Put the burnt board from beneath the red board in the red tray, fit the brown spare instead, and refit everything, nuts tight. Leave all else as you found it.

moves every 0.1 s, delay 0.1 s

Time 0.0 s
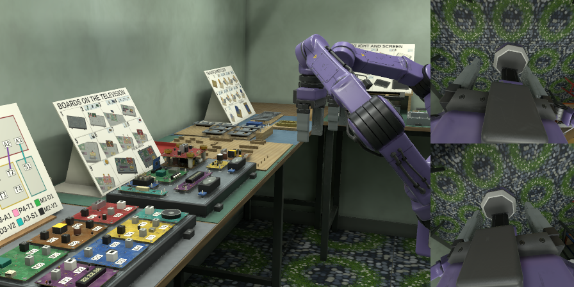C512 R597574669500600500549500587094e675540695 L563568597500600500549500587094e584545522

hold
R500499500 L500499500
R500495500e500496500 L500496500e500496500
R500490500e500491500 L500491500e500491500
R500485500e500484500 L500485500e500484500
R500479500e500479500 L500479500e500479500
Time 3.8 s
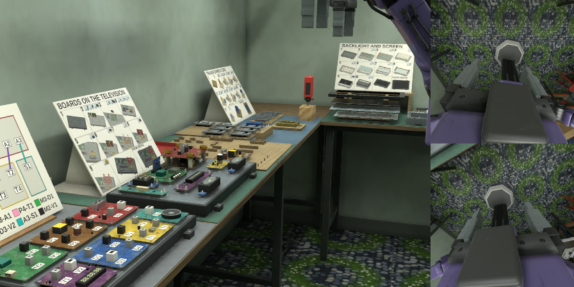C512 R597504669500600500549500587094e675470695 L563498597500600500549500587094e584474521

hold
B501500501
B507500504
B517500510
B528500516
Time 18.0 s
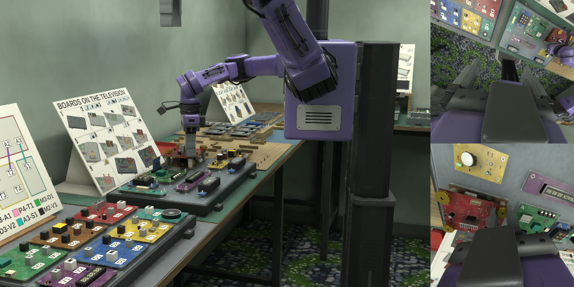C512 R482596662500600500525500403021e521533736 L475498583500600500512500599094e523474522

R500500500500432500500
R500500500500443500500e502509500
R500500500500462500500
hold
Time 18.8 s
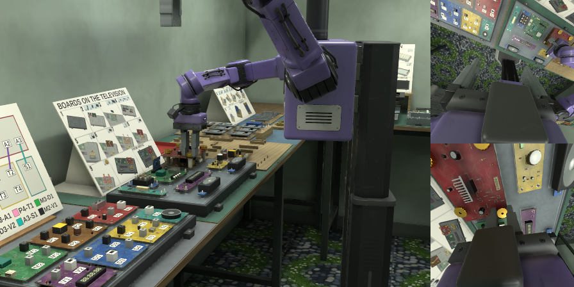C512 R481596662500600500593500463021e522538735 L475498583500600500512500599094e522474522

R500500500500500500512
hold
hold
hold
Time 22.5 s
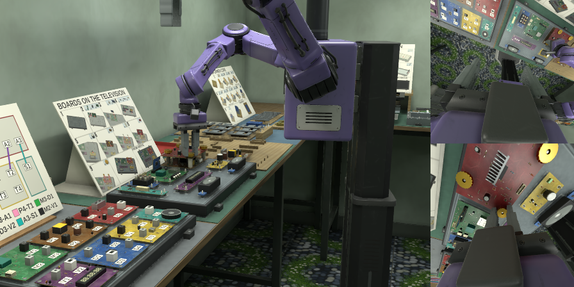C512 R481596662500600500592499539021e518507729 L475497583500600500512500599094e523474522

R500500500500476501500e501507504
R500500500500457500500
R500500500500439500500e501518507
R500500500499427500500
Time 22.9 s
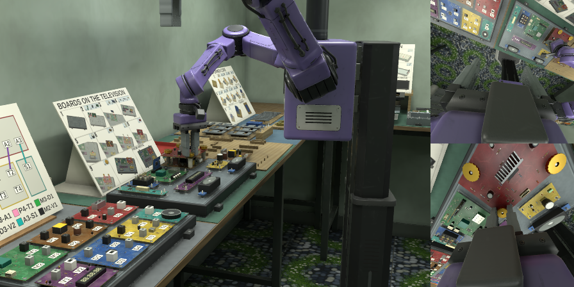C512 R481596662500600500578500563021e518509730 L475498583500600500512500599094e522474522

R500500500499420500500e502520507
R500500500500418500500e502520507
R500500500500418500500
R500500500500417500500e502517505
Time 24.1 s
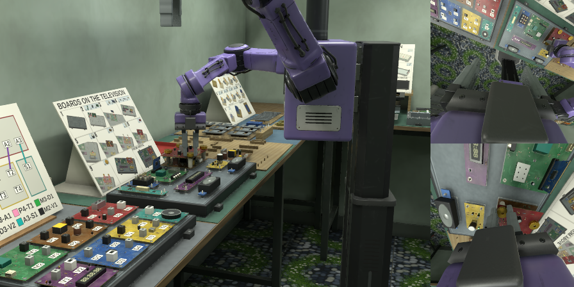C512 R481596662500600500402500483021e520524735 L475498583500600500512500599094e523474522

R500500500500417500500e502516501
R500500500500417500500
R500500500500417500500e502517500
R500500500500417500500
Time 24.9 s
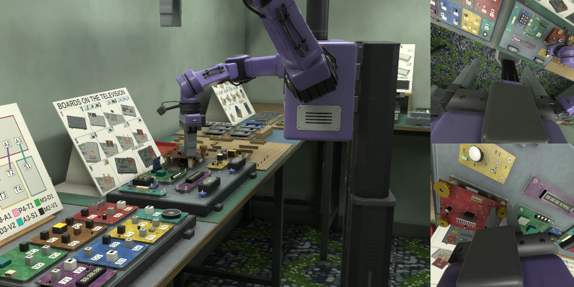C512 R482596662500600500539500408021e521533736 L475498583500600500512500599094e523474522

R500500500500431500500
R500500500500448500500e502509500
R500500500500469500500
R500500500500485500500
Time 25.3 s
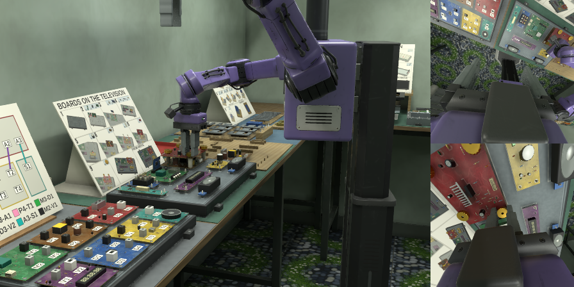C512 R482596662500600500590500456021e522537735 L475497583500600500512500599094e523474522

hold
hold
hold
R500500500500500500512
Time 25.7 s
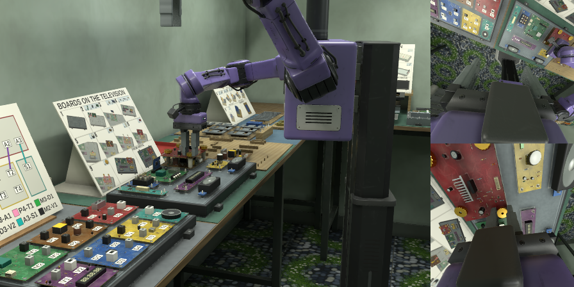C512 R482596662500600500593500463021e522538735 L475498583500600500512500599094e523474522

hold
hold
hold
R500500500500503500500
R500500500500516500500
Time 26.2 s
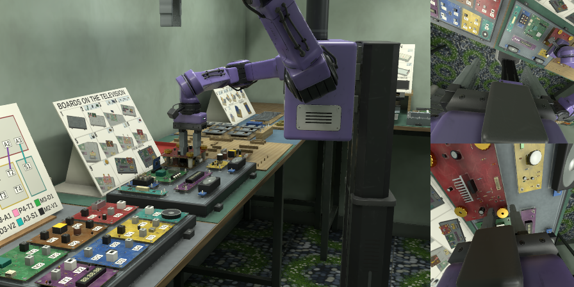C512 R481596662500600500593500463033e522538735 L475498583500600500512500599094e523474522

R500500500500533500500e499495500
R500500500500553500500
R500500500500568500500e498490500
R500500500500577500500
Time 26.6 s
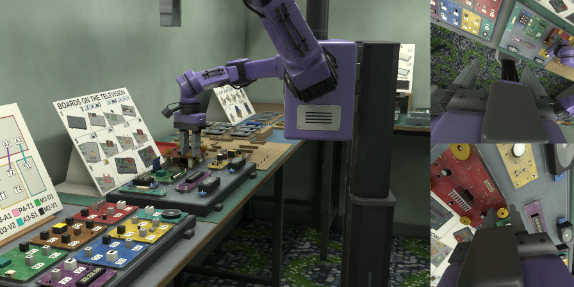C512 R481596662500600500574500433033e522537735 L475498583500600500512500599094e523474522

R500500500500581500500e498488500
R500499500500582500500
R500500500500582500500e497487498
R500499500500583500500
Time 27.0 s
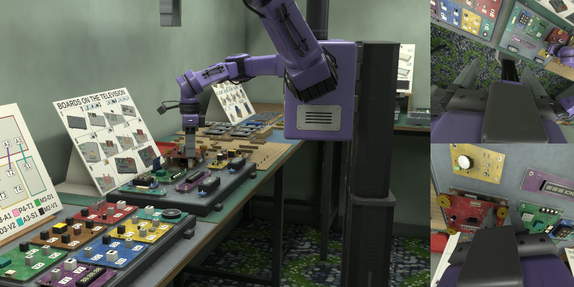C512 R481596662500600500497500400033e521532736 L475498583500600500512500599094e523474522

R501500500500583500500e498487499
R501500500501583500500
R501500500501583500500e497488497
R500499500500583500500
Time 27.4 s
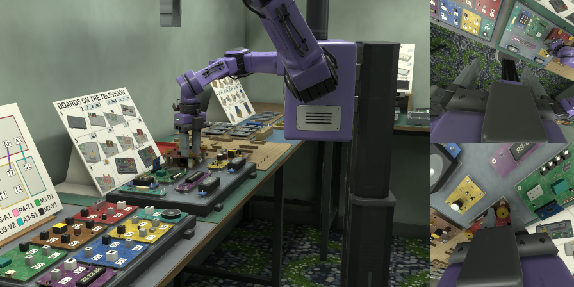C512 R482596662500600500420500440033e521528735 L475498583500600500512500599094e523474522

R499499500500583500500e498488498
R500500500500583500500
R500500500500583500500e498487497
R500500500500583500500
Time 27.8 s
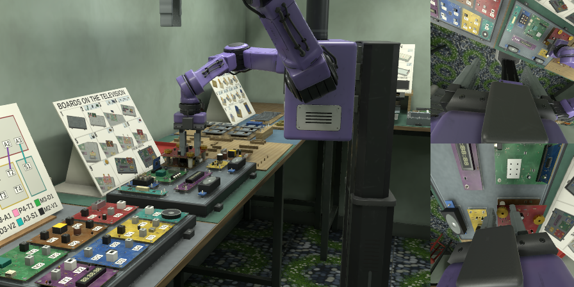C512 R481596662500600500403500525033e520523735 L475498583500600500512500599094e523474522

R500500500500583500500e499484498
R500500500500583500500
R500500500500583500500e498485496
R500500500500583500500
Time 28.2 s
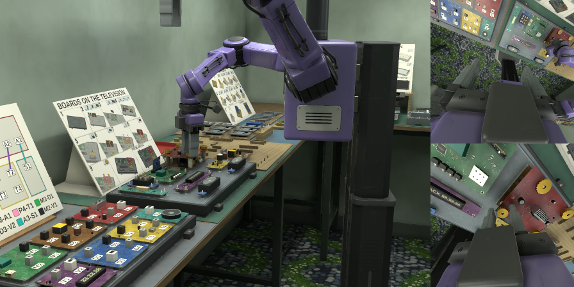C512 R482596662500600500460500591033e519518733 L475497583500600500512500599094e523474522

R500499500500582500500e499484496
R500499500500582500500
R500499500500581500500e499482494
R500500500500574500500
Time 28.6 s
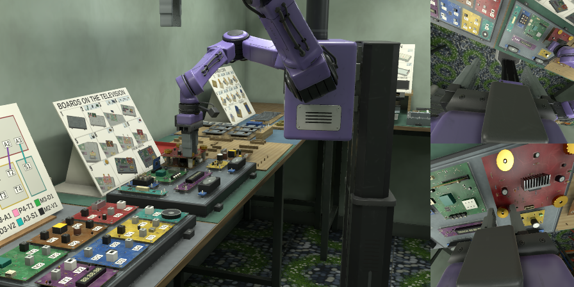C512 R481596662500600500546500589033e518513732 L475498583500600500512500599094e523474522

R500500500500562500500e500487496
R500500500500542500500
R500500500500523500467
hold
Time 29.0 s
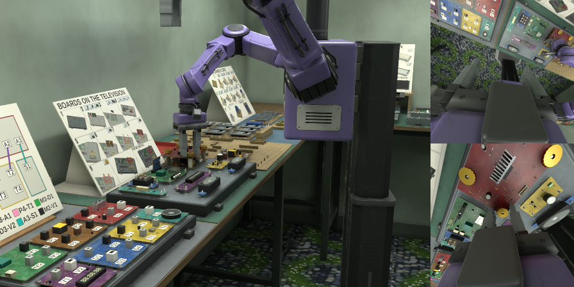C512 R481596662500600500590500543033e518508730 L475498583500600500512500599094e523474522

R500500500
hold
R500500500500497501500
R500500500500484501500
R500500500500467501500e501509504
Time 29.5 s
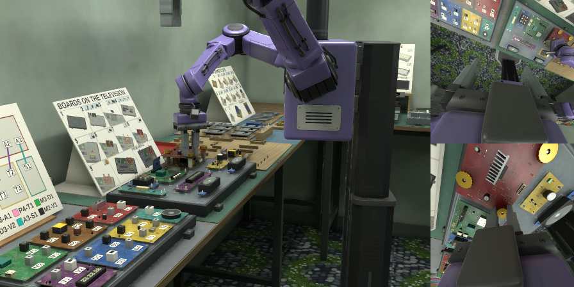C512 R481596662500600500592499540021e518507730 L475498583500600500512500599094e523474522

R500500500499447500500
R500500500499432500500e502518508
R500500500499423500500e503519509
R500500500500419500500
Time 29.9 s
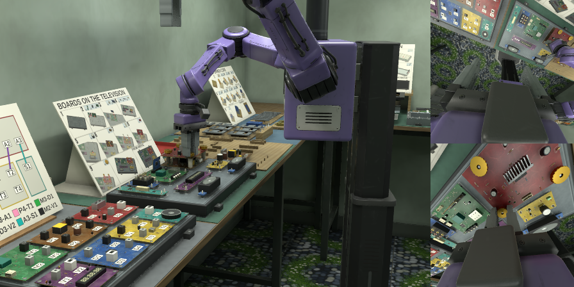C512 R481596662500600500565500576021e518510731 L475498583500600500512500599094e523474522

R500500500500418500500e501519505
R500500500500417500500
R500500500500417500500e503519507
R500500500500417500500
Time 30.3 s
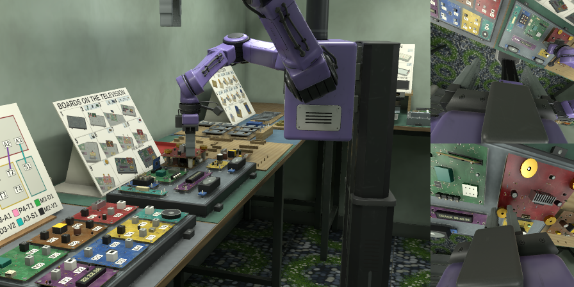C512 R481596662500600500482500598021e519516733 L475497583500600500512500599094e523474522

R500500500500417500500e502519504
R500500500500417500500
R500500500500417500500e502518503
R500500500500417500500
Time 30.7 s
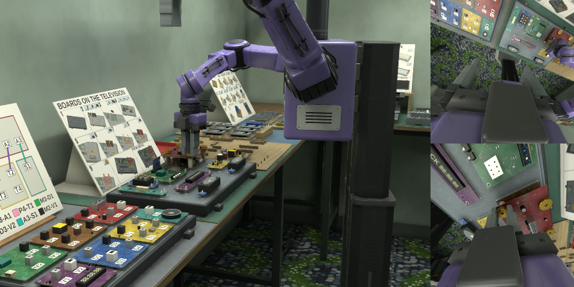C512 R481596662500600500412500548021e520521734 L475497583500600500512500599094e523474522

R500500500500417500500e503517503
R500500500500417500500
R500500500500417500500e502517501
R500500500500417500500
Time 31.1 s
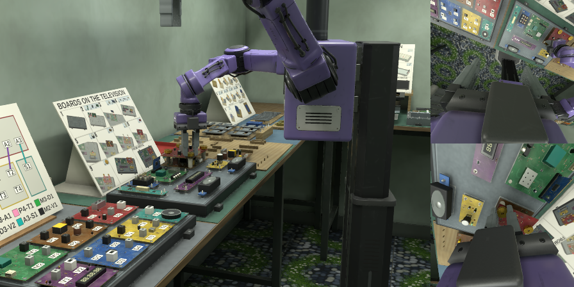C512 R481596662500600500408500461021e520526735 L475498583500600500512500599094e523474522

R500500500500418500500e503516502
R500500500500417500500
R500500500500417500500e502516500
R500500500500417500500
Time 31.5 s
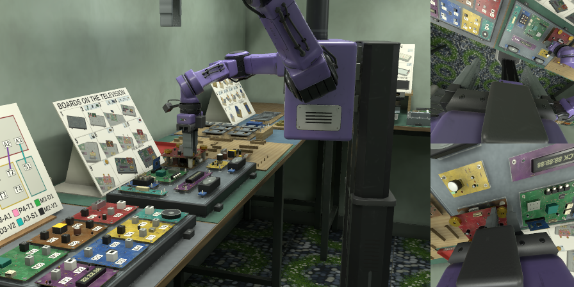C512 R481596662500600500473500404021e521531736 L475498583500600500512500599094e523474522

R500500500500417500500e502517499
R500500500500419500500
R500500500500426500500
R500500500500438500500e502512499
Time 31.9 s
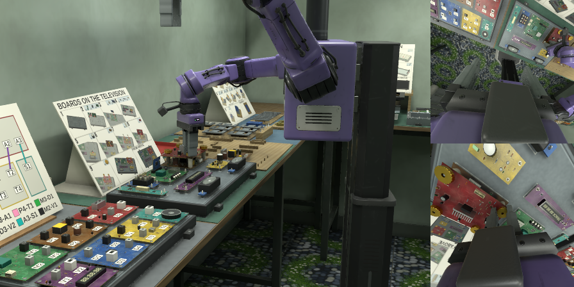C512 R481596662500600500558500419021e522535736 L475498583500600500512500599094e523474522

R500500500500458500500
hold
hold
hold
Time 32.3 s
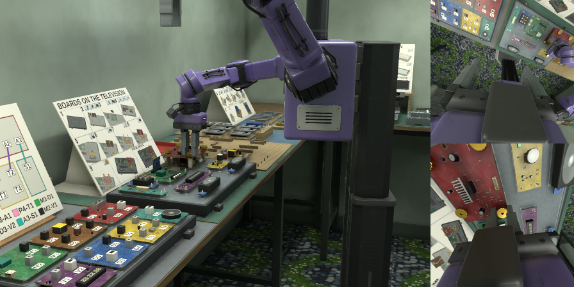C512 R481596662500600500592500461021e522538735 L475498583500600500512500599094e523474522

hold
hold
R500500500500500500512
hold
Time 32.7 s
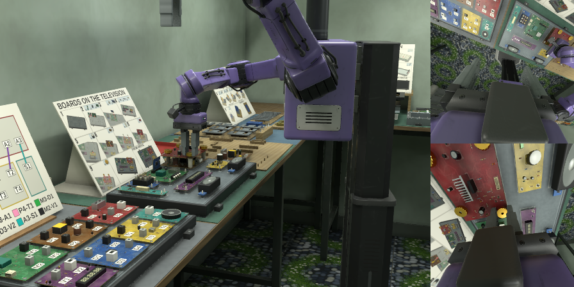C512 R481596662500600500593500463021e522538735 L475498583500600500512500599094e523474522

hold
hold
R500500500500508500500
R500500500500523500500
R500499500500543500500e499492501
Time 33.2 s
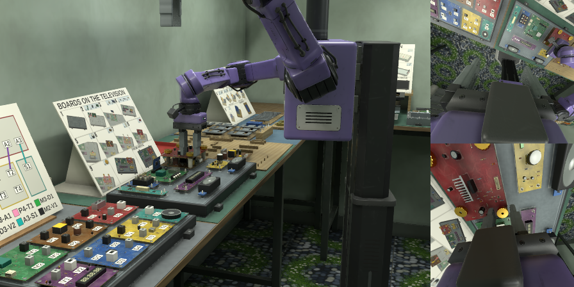C512 R481596662500600500593500462033e522538735 L475498583500600500512500599094e523474522

R500499500500561500500
R500499500500573500500e498487501
R500500500500580500500
R500500500500582500500e498488500
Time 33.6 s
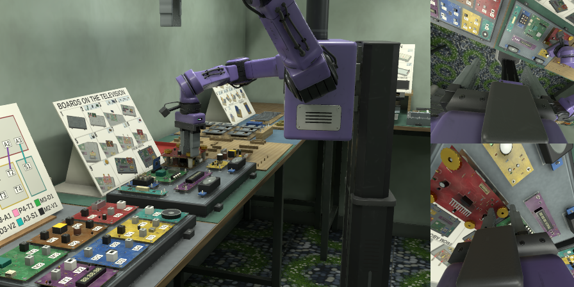C512 R481595662500600500559500419033e521535735 L475498583500600500512500599094e523474522

R500500500500583500500
R500500500500583500500e498489499
R500500500500583500500
R500500500500583500500e498487499
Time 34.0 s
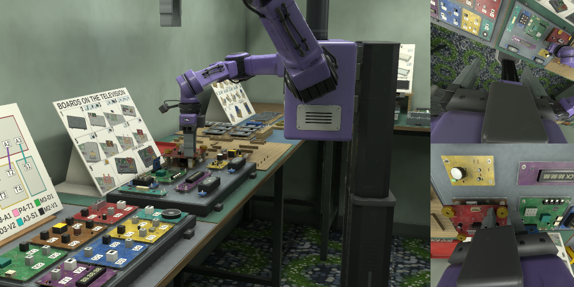C512 R481596662500600500475500403033e521531735 L475498583500600500512500599094e523474522

R500499500500583500500
R501500500500583500500e498486498
R501500500500583500500
R500500500500583500500e498486498
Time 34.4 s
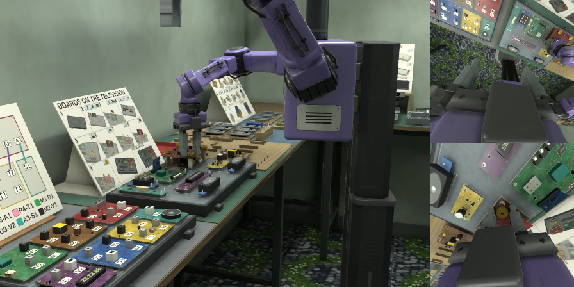C512 R481596662500600500408500460033e520526735 L475498583500600500512500599094e523474522

R500499500500583500500
R500499500500583499500e498487497
R500500500500582499500
R500500500500582499500e498484496
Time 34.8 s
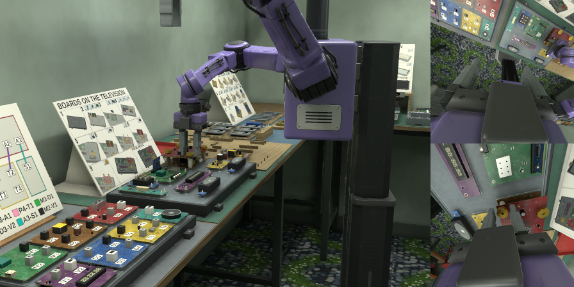C512 R481595662499600500411500546033e520521734 L475498583500600500512500599094e523474522

R500499500500583500500e499483497
R500499500500583500500
R500500500500583500500e499483496
R500500500500583500500e498484494
